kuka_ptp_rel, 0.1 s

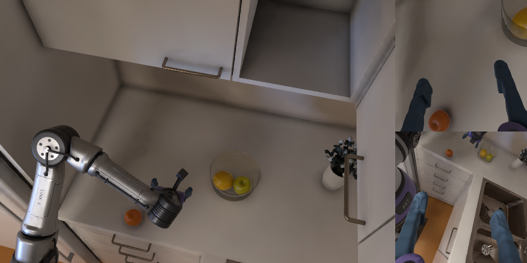R joints 100 33 -41 96 -56 89 -18, 380 -76 359, -4 81 -59, 98 13 12, 100. L joints -1 133 -4 114 94 -92 -70, 341 569 132, -15 63 -76, 99 4 -16, 100. Torso joints 127. Camera 532 137 1136, -13 54 -83, 97 24 0

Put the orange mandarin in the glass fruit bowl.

L: PTP_REL {A1 -1.19, A2 1.18, A3 0.33, A4 1.21, A5 1.21, A6 -1.37, A7 5.07}
